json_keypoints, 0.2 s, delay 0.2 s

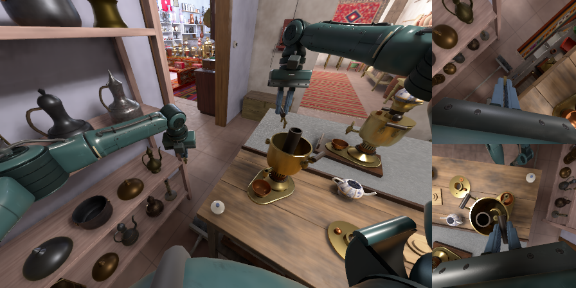R 497 -341 341, -24 9 -97, 38 92 -1, 14. L 574 2 149, 26 -5 -97, -16 -99 1, 5. Base. Head -14 38. Camera 113 -20 551, 76 -19 -62, -24 -97 0
{"right": {"points": [526.5, -352.5, 457.3, 490.6, -357.0, 341.6, 503.8, -325.4, 341.3]}, "left": {"points": [543.1, 7.7, 264.4, 571.8, -10.5, 148.6, 575.8, 14.1, 148.4]}, "base": [0.0, 0.0, 0.000], "head": [-0.240, 0.664]}

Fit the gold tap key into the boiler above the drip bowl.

{"right": {"points": [536.0, -385.7, 451.1, 507.7, -368.4, 335.4, 523.5, -355.4, 335.2]}, "left": {"points": [542.8, 7.6, 264.8, 572.0, -8.1, 149.1, 575.2, 11.6, 148.9]}}
